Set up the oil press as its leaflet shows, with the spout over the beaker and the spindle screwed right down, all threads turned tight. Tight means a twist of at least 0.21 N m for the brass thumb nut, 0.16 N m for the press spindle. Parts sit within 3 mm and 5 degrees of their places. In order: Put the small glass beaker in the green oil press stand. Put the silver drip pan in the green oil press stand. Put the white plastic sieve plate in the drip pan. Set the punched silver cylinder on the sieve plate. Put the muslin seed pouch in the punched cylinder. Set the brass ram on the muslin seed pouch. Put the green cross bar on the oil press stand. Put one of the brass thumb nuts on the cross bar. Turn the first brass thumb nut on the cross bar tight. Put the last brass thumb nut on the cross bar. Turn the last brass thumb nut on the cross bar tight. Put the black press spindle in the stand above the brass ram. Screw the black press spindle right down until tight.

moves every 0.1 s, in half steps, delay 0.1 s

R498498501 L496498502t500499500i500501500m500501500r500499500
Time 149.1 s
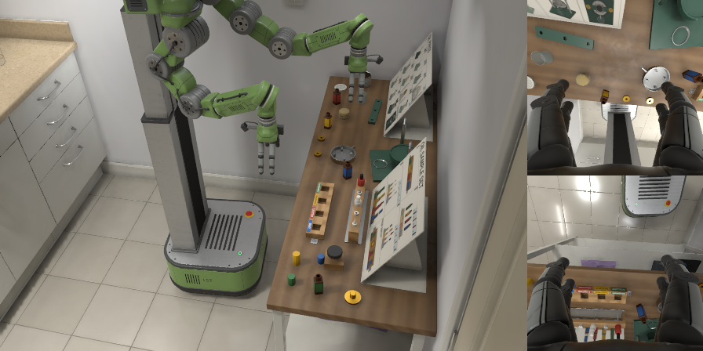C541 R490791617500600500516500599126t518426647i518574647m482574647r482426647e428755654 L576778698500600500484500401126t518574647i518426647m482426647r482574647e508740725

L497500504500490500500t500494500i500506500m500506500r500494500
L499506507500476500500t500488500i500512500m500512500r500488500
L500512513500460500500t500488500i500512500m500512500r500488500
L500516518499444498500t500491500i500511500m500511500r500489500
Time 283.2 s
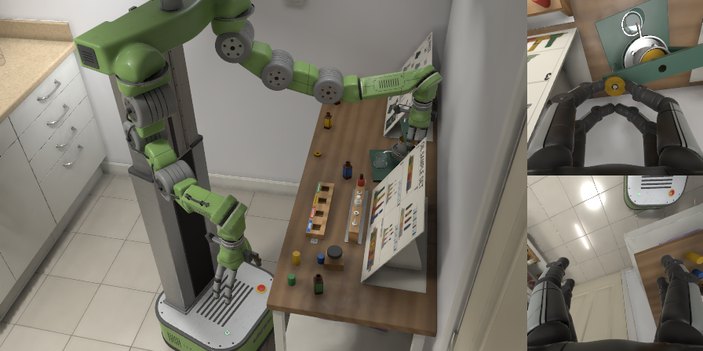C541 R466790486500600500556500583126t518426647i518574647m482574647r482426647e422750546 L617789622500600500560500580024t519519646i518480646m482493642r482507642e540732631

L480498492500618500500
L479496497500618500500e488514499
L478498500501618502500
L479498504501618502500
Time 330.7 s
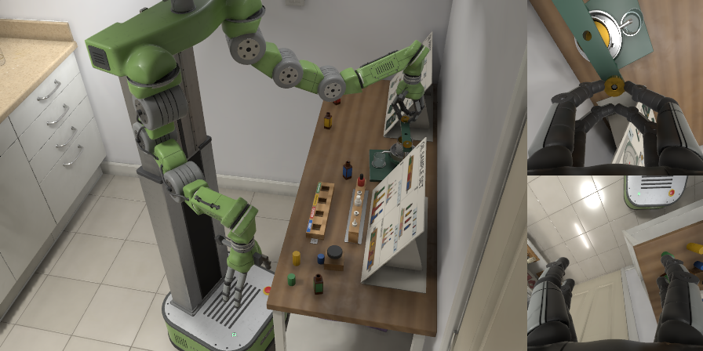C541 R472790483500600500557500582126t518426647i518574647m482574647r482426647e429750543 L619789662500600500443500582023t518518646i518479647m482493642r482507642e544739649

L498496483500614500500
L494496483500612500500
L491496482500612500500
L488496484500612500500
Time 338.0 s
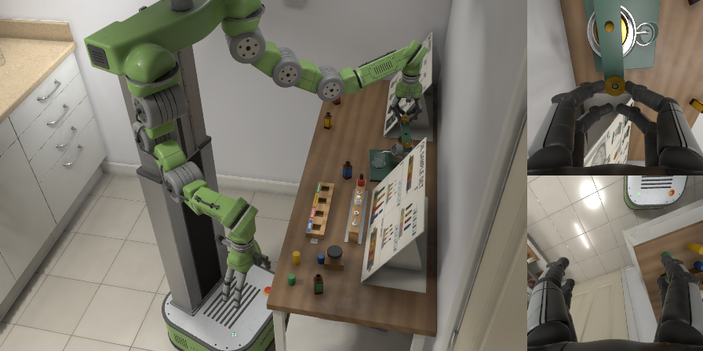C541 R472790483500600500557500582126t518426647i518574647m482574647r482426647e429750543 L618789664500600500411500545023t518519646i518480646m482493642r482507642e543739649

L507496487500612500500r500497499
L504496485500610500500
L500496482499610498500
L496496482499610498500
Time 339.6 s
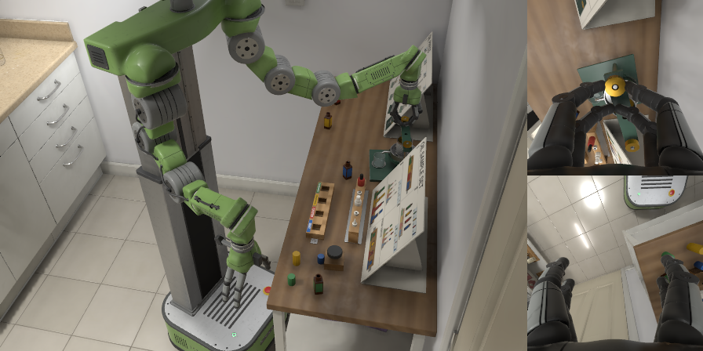C541 R472790483500600500557500582126t518426647i518574647m482574647r482426647e429750543 L613789656500600500574500433023t518520647i518481646m482493642r482507642e538743645

L488498517500610500500t500488496i500516494m500502499r500498499
L491498518500610500500t500489496i500514495m500500499r500499500
L494498519500608500500t500490496i500513495m500499500r500501500
L498498514500588500500
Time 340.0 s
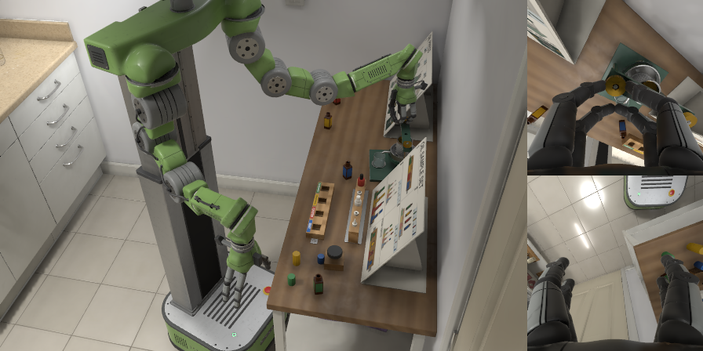C541 R472790483500600500557500582126t518426647i518574647m482574647r482426647e429750543 L611789659500600500512500401023t518520647i518481646m482493642r482507642e536741647

L498496510500562500500
L498496505502534499500t500488496i500516494m500502499r500498499
Lt500487496i500517494m500504499r500496499
hold
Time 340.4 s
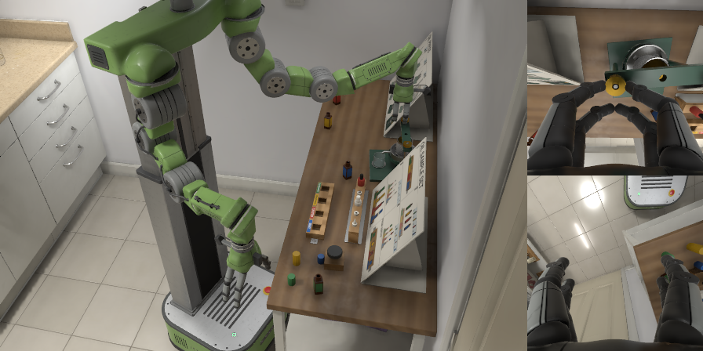C541 R472790483500600500557500582126t518426647i518574647m482574647r482426647e429750543 L611789661500600500472500404023t518519647i518481646m482493642r482507642e536740647

hold
Lt500488496i500516494m500502499r500498499
Lt500490496i500514495m500500499r500500499
Lt500491497i500513496m500498501r500502501
L499496503t500492497i500511496m500497501r500503501
Lt500491497i501512496m500499501r500501501
hold
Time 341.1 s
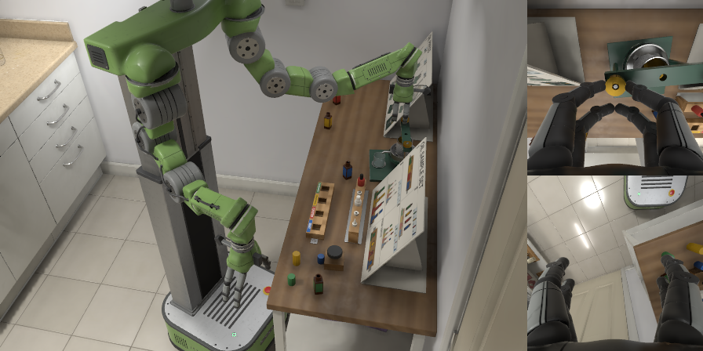C541 R472790483500600500557500582126t518426647i518574647m482574647r482426647e429750543 L611789661500600500473500404023t518520647i518481647m482491643r482509643e537740648

Lt500489496i501513495m500502499r500498499
Lt500488496i501514495
L498498501499498498500t500494498i500507498m500501500r500499500
L498498501499496498500t500501500i500500501m500499501r500501501
L497496499500482500500i500499500m500498501r500502501
L497498495500456500500t500501500i500498500m500497500r500503500
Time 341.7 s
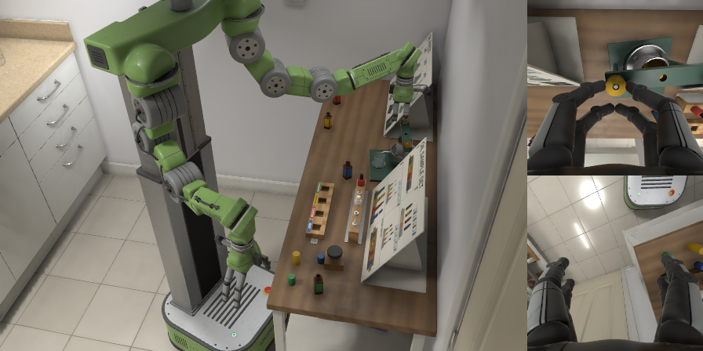C541 R472790483500600500557500582126t518426647i518574647m482574647r482426647e429750543 L611789661500600500478500402026t518522647i518480647m482492643r482508643e537740648

L498498487500428500500t500501499i500497499m500496500r500504500
L499498485500406500500t500502499m500496500r500504500
L501498484500394500500t500504499i500495500m500490502r500510502
L505498484500388500500t500503500i500497500m500489503r500511503
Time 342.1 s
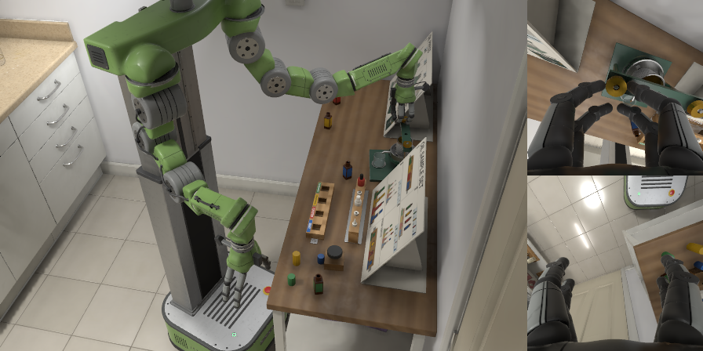C541 R472790483500600500557500582126t518426647i518574647m482574647r482426647e429750543 L612789658500600500542500409032t518525646i518477646m482487643r482513644e537742646

L508498485500388500500t500501500m500490502r500510502
L510496488500388500500t500499500m500493502r500507502
L512498492500388500500
L513498496499388498500
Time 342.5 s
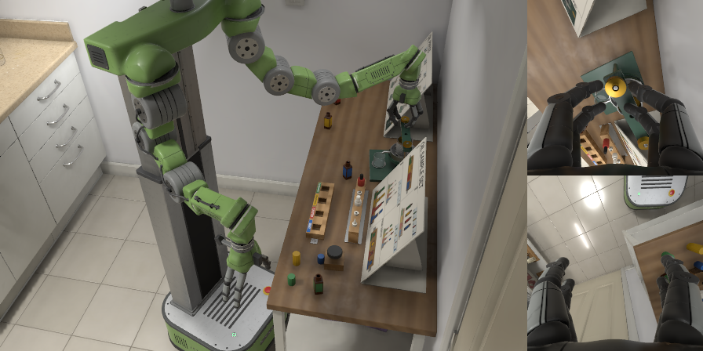C541 R472790483500600500557500582126t518426647i518574647m482574647r482426647e429750543 L614789656500600500592500461035t518526646i518475646m482477646r482523646e540741645

L513498500499390498500
L513496503500390500500m500499500r500501500
L513496504500388500500
L511498508500388500500
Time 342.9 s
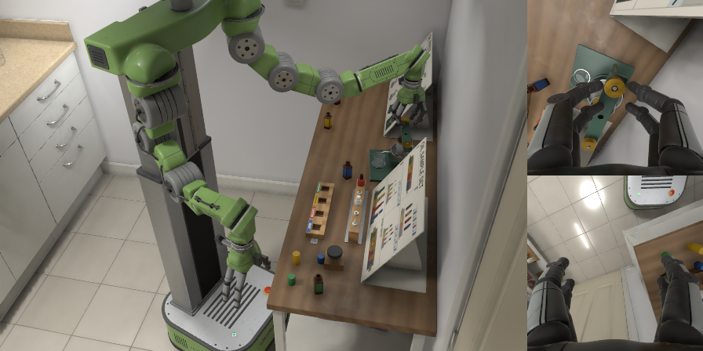C541 R472790483500600500557500582126t518426647i518574647m482574647r482426647e429750543 L618789656500600500587500550034t518525646i518475646m482475647r482525647e543740646

L508498512500388500500
L507496514500388500500
L503496514500388500500
L499496516502388499500
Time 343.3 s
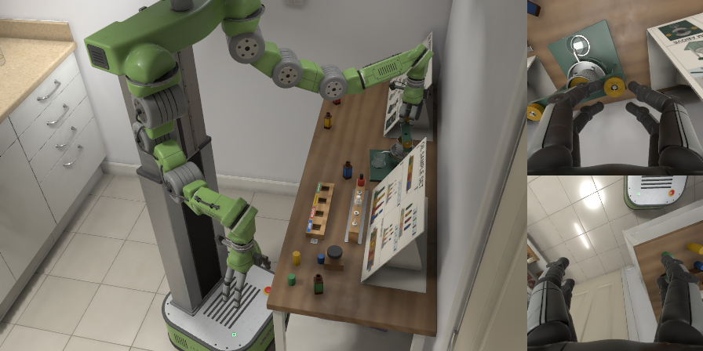C541 R472790483500600500557500582126t518426647i518574647m482574647r482426647e429750543 L620789659499600500521500598034t518525646i518475646m482475647r482525647e545737647

L495498518502388499500
L493498517499390498500
L489498514499388498500
L487498513500388500500
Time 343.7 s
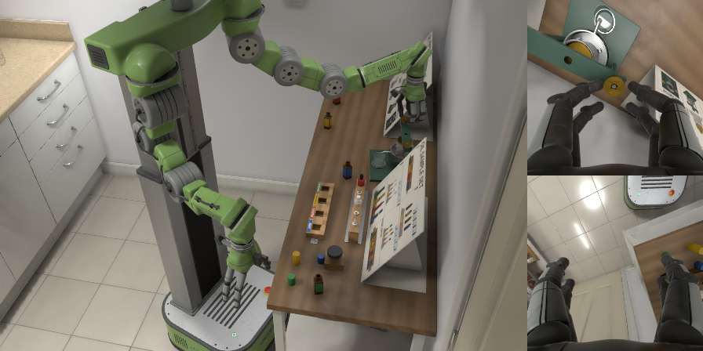C541 R472790483500600500557500582126t518426647i518574647m482574647r482426647e429750543 L620789662500600500451500587034t518525646i518475646m482475647r482525647e544739649

L483498511500388500500
L481496507500388500500
L481496503500390500500
L480498501500390500500
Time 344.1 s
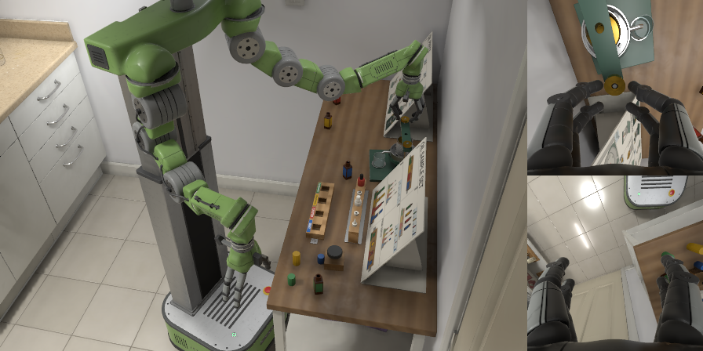C541 R472790483500600500557500582126t518426647i518574647m482574647r482426647e429750543 L617789664500600500402500521034t518525646i518475646m482475647r482525647e542741650

L481498498500402500500
L487498496500424500500
L492498497500452500500
L495498498500478500500
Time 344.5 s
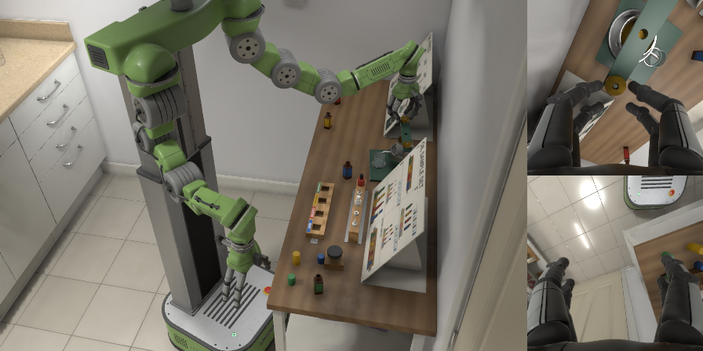C541 R472790483500600500557500582126t518426647i518574647m482574647r482426647e429750543 L614789664500600500411500455034t518525646i518475646m482475647r482525647e540744649

hold
hold
hold
L497496499500502500500t500495500i500505500m500505500r500495500
L496496497500504500500
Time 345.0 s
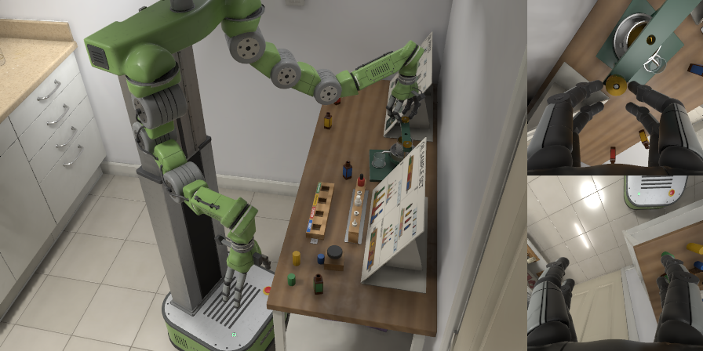C541 R472790483500600500557500582126t518426647i518574647m482574647r482426647e429750543 L614789664500600500411500454030t518523646i518477646m482477647r482523647e540744649

L497498499499508498500m500505500r500495500
L498498501499516498500t500495500i500505500m500505500r500495500
L501498502500536500500t500497499i500504499m500504499r500496499
L505498502500558500500t500493498i500510497m500509497r500491497
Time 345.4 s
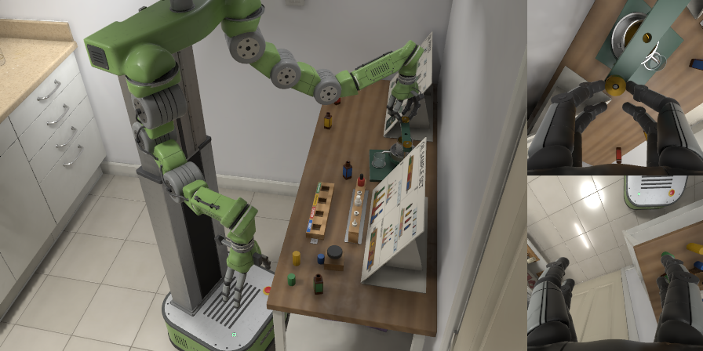C541 R472790483500600500557500582126t518426647i518574647m482574647r482426647e429750543 L614789664500600500404500472025t518520647i518479647m482482646r482518646e540743649

L510498502500584500500t500490496i500517493m500514494r500486494
L513496500500602500500
L513496496500610500500t500488496i500518493m500510496r500490496
L512496492502610499500i500518494m500505499r500495499
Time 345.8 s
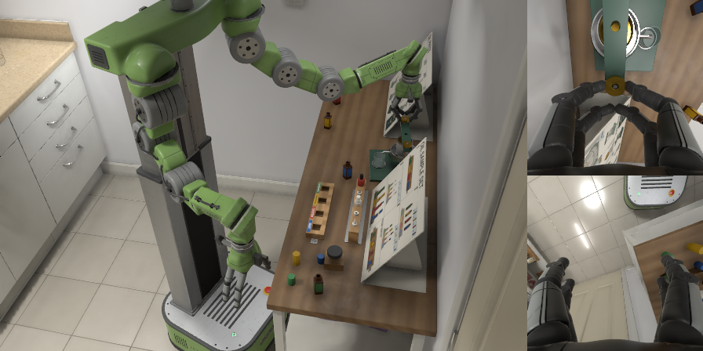C541 R472790483500600500557500582126t518426647i518574647m482574647r482426647e429750543 L618789664500600500411500545023t518519646i518481646m482494642r482506642e543740650

L510496488501610497500
L507496487499610498500
L504496485500610500500
L501498484500612500500t500489496i500517494m500503499r500497499
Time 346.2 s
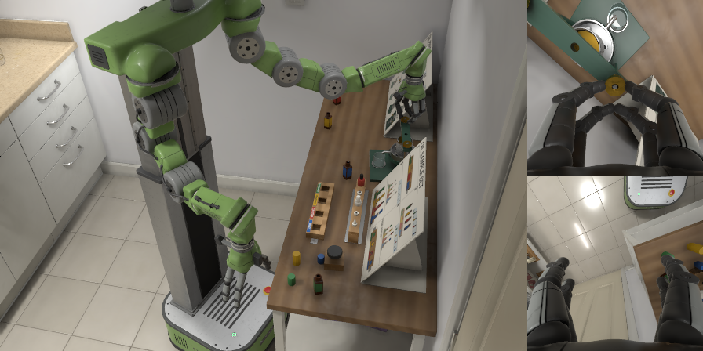C541 R472790483500600500557500582126t518426647i518574647m482574647r482426647e429750543 L620789661500600500473500596023t518519646i518480646m482494642r482506643e544738648

L498498483500612500500t500490497i500516495m500502499r500498499
L494496483500610500500t500491497i500515495m500501499r500499499
L490496485500610500500t500492497i500514495m500500499
L487498487500610500500t500492497i500513495m500499500r500501500
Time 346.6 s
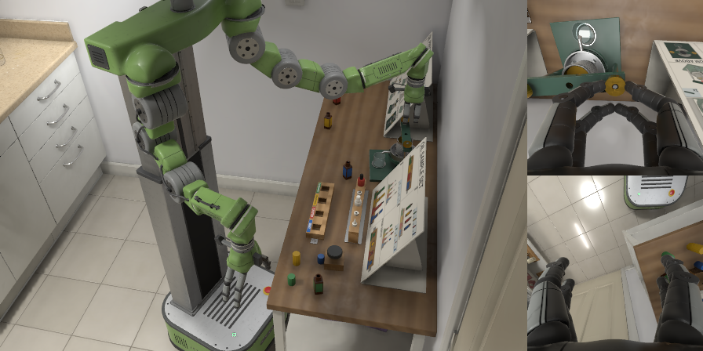C541 R472790483500600500557500582126t518426647i518574647m482574647r482426647e429750543 L620789657500600500552500585023t518519646i518480647m482493642r482507642e544737647

L483498488502612499500i500513496
L482498491502612499500t500491497i500515495m500502500r500499500
L479498495500610500500t500489496i500516494m500503499r500497499
L479496497500610500500i500517494m500504499r500496499
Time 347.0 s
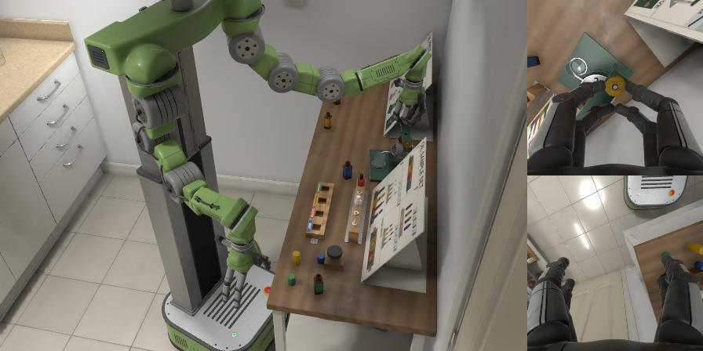C541 R472790483500600500557500582126t518426647i518574647m482574647r482426647e429750543 L617789655500600500598500520023t518520647i518481646m482493643r482507643e541739645

L480498501500612500500i500516494m500503499
L480498505500612500500i500515495m500502499r500498499
L480496510500610500500
L483496511500610500500t500490497i500513496m500501500r500499500
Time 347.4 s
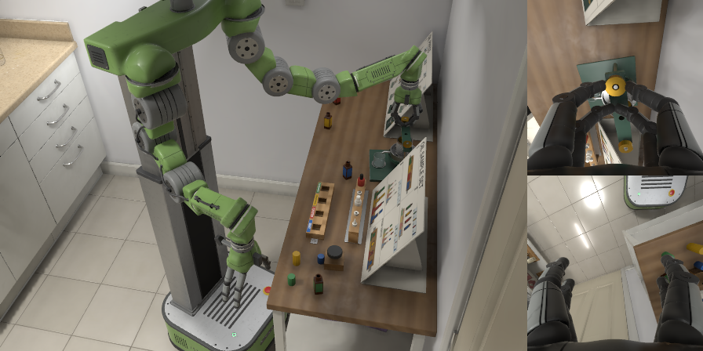C541 R472790483500600500557500582126t518426647i518574647m482574647r482426647e429750543 L613789655500600500586500449023t518520647i518481646m482493643r482507643e538740645

L487498513502610499500t500491497m500501500r500499500
L488498517502610499500m500499500r500499500
L491498518500610500500i500512496r500500499
L495498518500606500500t500492497i500511496m500499500r500501500
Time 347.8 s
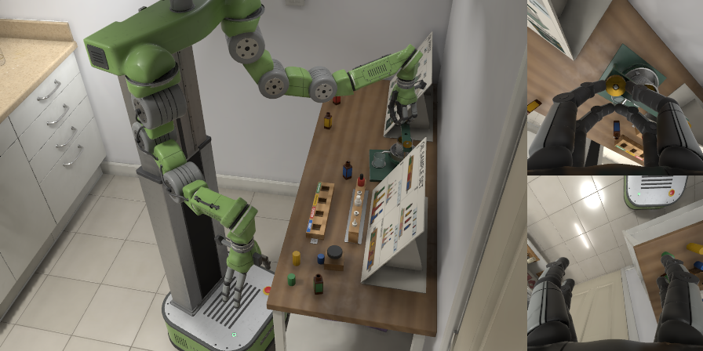C541 R472790483500600500557500582126t518426647i518574647m482574647r482426647e429750543 L611789658500600500522500402023t518520647i518481647m482492643r482507643e536738647

L498498514500588500500
L498498510500562500500t500490497i500512496m500501500r500499500
L498496505500534500500t500489496i500515495m500503499r500497499
Lt500488496i500516494m500504498r500496498e504534500
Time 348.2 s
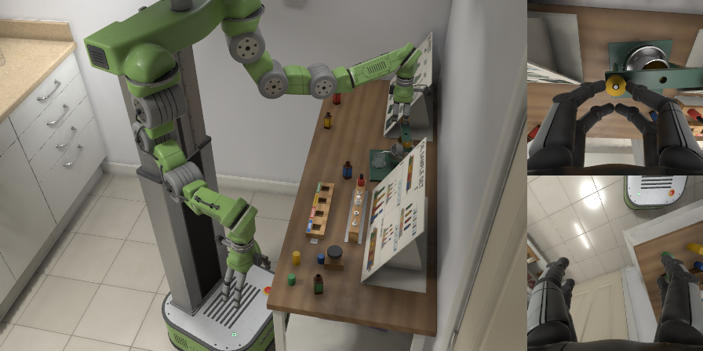C541 R472790483500600500557500582126t518426647i518574647m482574647r482426647e429750543 L611789661500600500473500404023t518520647i518481647m482493643r482507643e536736647

Li500515494
Lt500489496m500502499r500498499
Lt500492498i500511497m500501500r500499500
L497498499502498499500t500497499i500504499r500499500
L497498499502492499500t500501500i500499500m500499500r500501500
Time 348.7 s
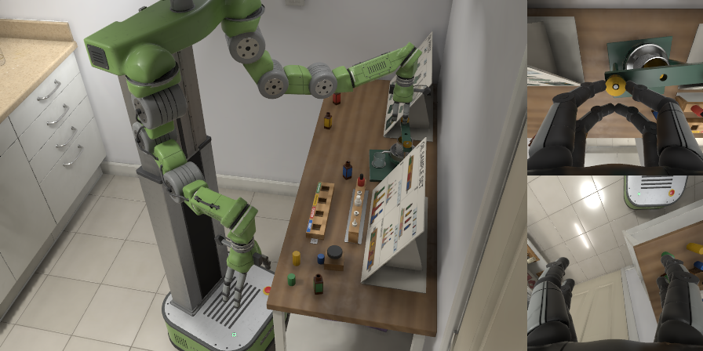C541 R472790483500600500557500582126t518426647i518574647m482574647r482426647e429750543 L611789661500600500474500404023t518520647i518481647m482493643r482507643e536736647

L497498495500468500500t500501500i500499500m500499500r500501500
L497498490499442498500t500502500i500498500m500498500r500502500
L498498487499418498500t500502500i500498500m500497500r500503500
L499498485500398500500t500505500i500495500m500491501r500509501
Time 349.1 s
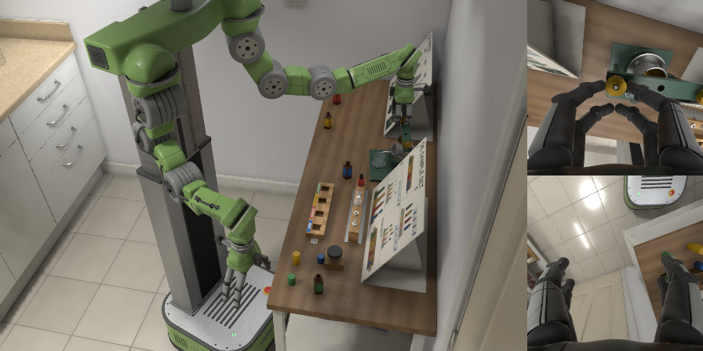C541 R472790483500600500557500582126t518426647i518574647m482574647r482426647e429750543 L612789659500600500522500403029t518524647i518478647m482490643r482509643e536738647

L503498483500390500500t500505499m500488502r500513502
L505498484500390500500t500503500i500497500m500488503r500513503
L509498487500388500500t500499500m500491503r500509503
L511498490500388500500r500506502
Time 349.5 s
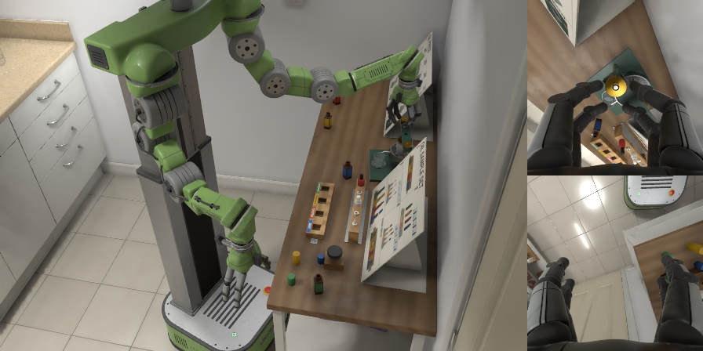C541 R472790483500600500557500582126t518426647i518574647m482574647r482426647e429750543 L614789656500600500587500451036t518526647i518475647m482478646r482522646e538739645

L513498494499388498500m500497501
L514496497499388498500
L514496502500388500500
L513498504500388500500m500499500
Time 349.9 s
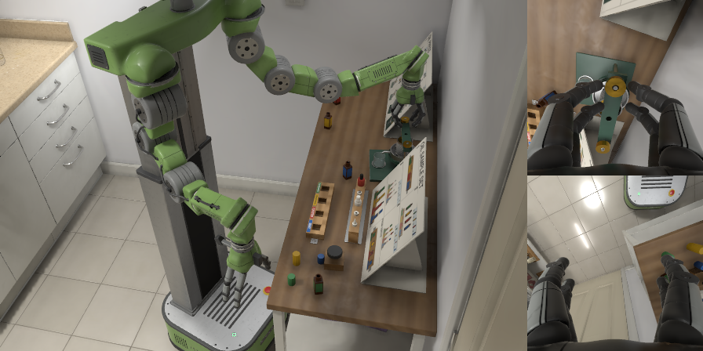C541 R472790483500600500557500582126t518426647i518574647m482574647r482426647e429750543 L617789655500600500595500532035t518525647i518475647m482476646r482524646e541739645

L512498505500388500500
L509496509499388498500
L507496514499388498500
L505498515500390500500
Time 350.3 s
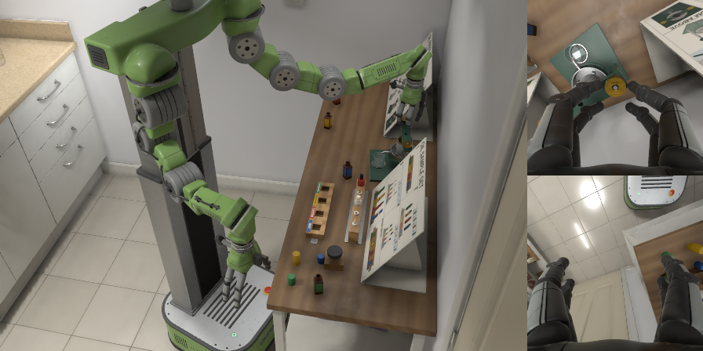C541 R472790483500600500557500582126t518426647i518574647m482574647r482426647e429750543 L620789658500600500540500591035t518525647i518475647m482475646r482524646e544738647

L502496517500390500500
L497498517500388500500
L495498516500388500500
L491496513500388500500
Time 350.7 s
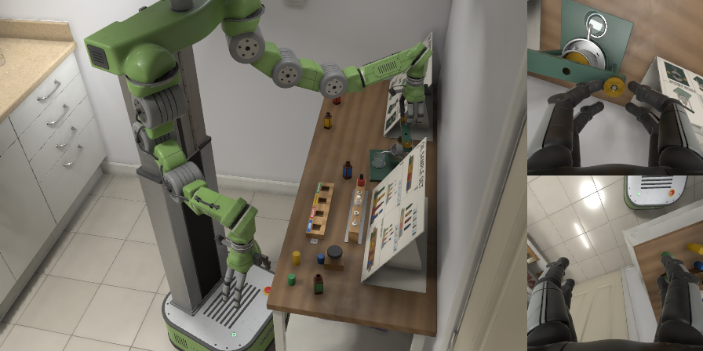C541 R472790483500600500557500582126t518426647i518574647m482574647r482426647e429750543 L620789661500600500470500595035t518525647i518475647m482475646r482525646e545737648

L488496513500388500500
L484498512500388500500
L483498511502388499500
L480498505500388500500
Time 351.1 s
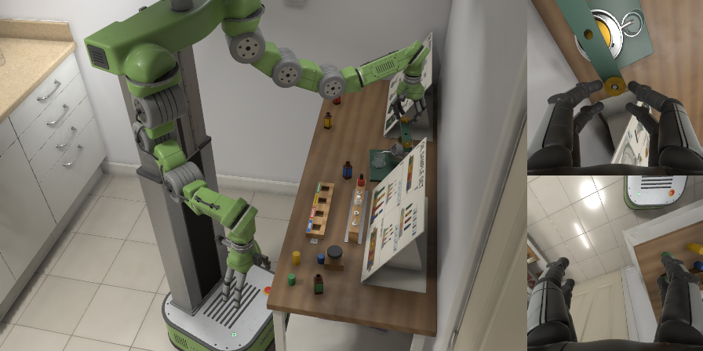C541 R472790483500600500557500582126t518426647i518574647m482574647r482426647e429750543 L618789664500600500409500541035t518525647i518475647m482475646r482525646e543740649

L481498503500390500500
L481498498500392500500
L483498497500412500500
L487498497500438500500
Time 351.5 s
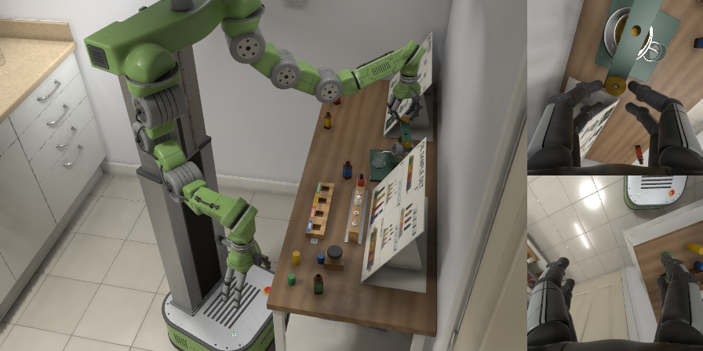C541 R472790483500600500557500582126t518426647i518574647m482574647r482426647e429750543 L614789664500600500406500467035t518525647i518475647m482475646r482525646e540743649

L492498497500466500500
L495498498500488500500
hold
hold
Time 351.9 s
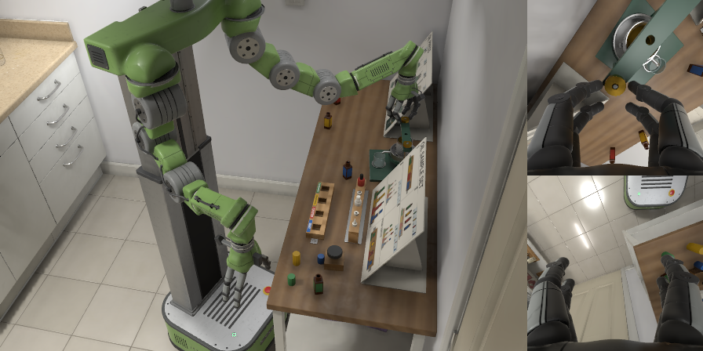C541 R472790483500600500557500582126t518426647i518574647m482574647r482426647e429750543 L614789664500600500412500453035t518525647i518475647m482475646r482525646e540744649

L497496499500502500500t500496500i500504500m500503500r500498500
L499496498500504500500t500494500i500506500m500505500r500496500
L500498500500510500500t500494500
L500498500500516500500t500495500i500506500m500505500r500496500
L501498502499536498500t500499499i500501499m500504500r500496500
